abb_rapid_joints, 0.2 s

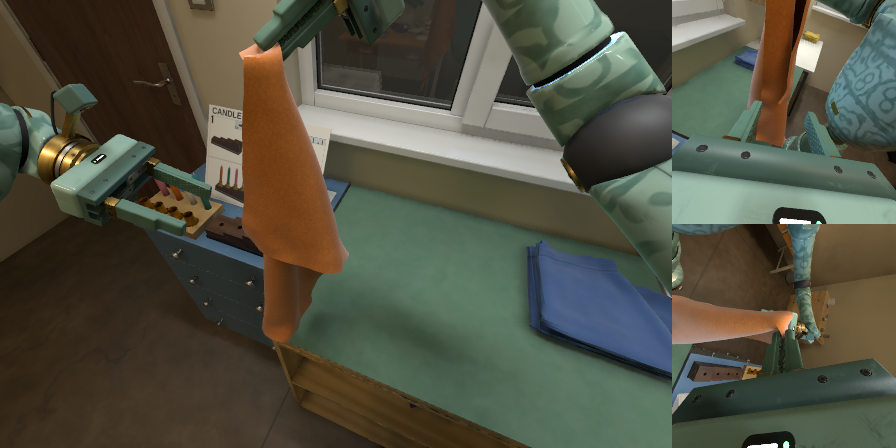R joints 94 8 -46 70 158 -115 -95, 435 57 1346, -40 74 -54, -25 48 84, 4. L joints 47 56 -28 105 159 -97 -30, 410 191 1167, -14 -91 -39, -99 15 1, 60. Torso joints 385. Base. Head 0 46. Camera 131 0 1423, 70 0 -72, 0 -100 0
T_ROB_R: MoveAbsJ [94.1,8.2,-46.0,70.0,158.0,-114.8,-95.1], vmax, fine, tool0;
T_ROB_R: g_MoveTo 4.3;
T_ROB_L: MoveAbsJ [46.5,56.0,-27.7,105.1,158.7,-96.9,-29.8], vmax, fine, tool0;
T_ROB_L: g_MoveTo 60.2;
Set_torso [384.7];
Set_base [0.0,0.0,0.0];
Set_head [0.0,45.9];

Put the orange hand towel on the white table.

T_ROB_R: MoveAbsJ [94.1,8.2,-46.0,70.0,158.0,-114.9,-95.2], vmax, fine, tool0;
T_ROB_R: g_MoveTo 0.0;
T_ROB_L: MoveAbsJ [46.3,55.5,-27.9,105.9,157.7,-95.9,-29.5], vmax, fine, tool0;
T_ROB_L: g_MoveTo 56.2;
Set_base [0.1,0.2,0.0];
